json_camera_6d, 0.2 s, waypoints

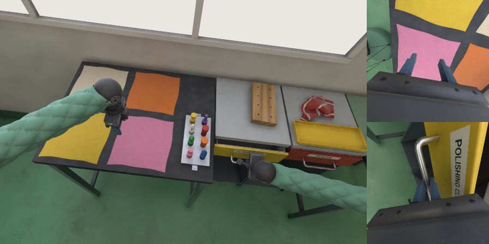R 324 210 1027, -2 5 100, 11 -99 5, 12. L -252 13 819, -8 51 86, 9 -85 52, 56. Base. Camera 1709, 7 -51 -86
{"right": {"position": [0.324, 0.210, 1.027], "rotation": [-0.993, -0.114, -0.015, 0.113, -0.992, 0.049], "gripper": 0.012}, "left": {"position": [-0.252, 0.013, 0.819], "rotation": [-0.993, -0.116, -0.018, 0.090, -0.851, 0.518], "gripper": 0.056}, "base": [0.000, 0.000, 0.000]}

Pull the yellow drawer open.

{"right": {"position": [0.323, 0.215, 1.023], "rotation": [-0.994, -0.112, -0.016, 0.111, -0.992, 0.052], "gripper": 0.008}, "left": {"position": [-0.252, 0.013, 0.819], "rotation": [-0.993, -0.116, -0.019, 0.090, -0.851, 0.518], "gripper": 0.056}, "base": [0.000, 0.000, 0.000]}
